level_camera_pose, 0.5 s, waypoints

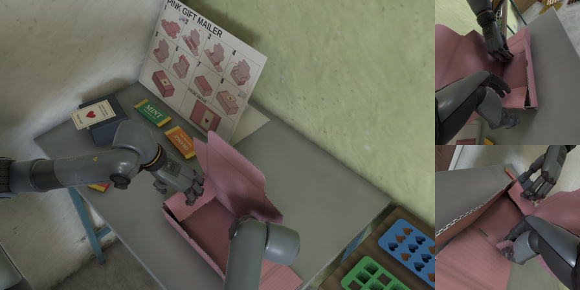R 73 1000 544, 19 97 15, -64 1 77, 0, tips 17 40 123, 24 53 125, 6 53 123, -13 54 121. L -103 939 656, -8 97 24, -96 -14 25, 51, tips 17 -13 124, 27 -80 125, 6 -81 124, -16 -81 121. Base. Camera 1024, 0 75 66, 100 0 0
R518750386519597515436501577000t500500500i500500500m500500500r500500500 L474735414492597524404486525051t500500500i500500500m500500500r500500500 B500500500

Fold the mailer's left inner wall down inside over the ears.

R519753386518597513436501577000t504526488i499483493m500494497r500497499 L473735411485594532401485499052
